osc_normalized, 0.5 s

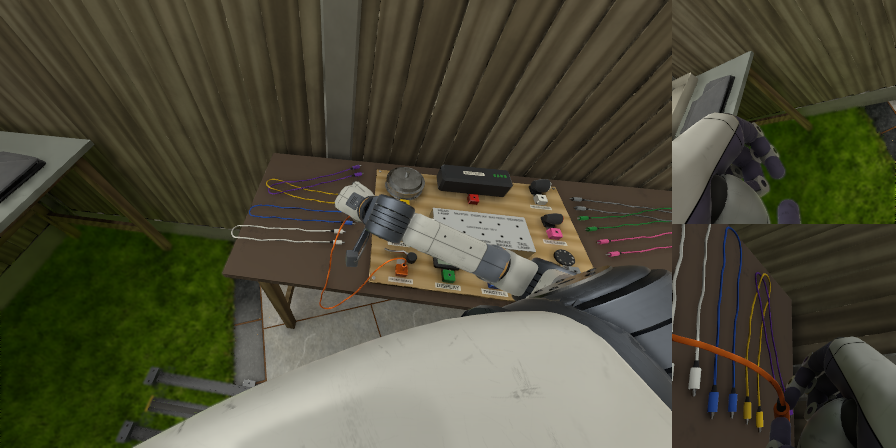R 481 -231 939, 33 -40 -85, 86 50 10, 2, tips 18 34 107, 18 57 108, 7 45 63, -10 43 56, -22 42 51. L 391 469 1136, 0 0 -100, -100 1 0, 10, tips 17 -29 107, 18 -65 108, 6 -43 74, -10 -40 66, -21 -40 59. Base. Head -22 55. Camera 118 -27 1473, 53 -22 -82, -38 -93 0

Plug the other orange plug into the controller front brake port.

[-0.284, -0.538, 0.109, 0.407, 0.137, -0.136, 1.00, -0.008, -0.033, 0.030, -0.012, 0.031, 0.028, 0.000, 0.005, -0.012, 0.001, 0.008, -0.004, -0.002, 0.000, -0.007, 0.000, 0.000, 0.000, 0.000, 0.000, 0.000, 0.79, 0.000, 0.000, 0.000, 0.000, 0.000, 0.000, 0.000, 0.000, 0.000, 0.000, 0.000, 0.000, 0.000, 0.000, 0.000, 0.000, 0.000, 0.000, 0.000, 0.000]
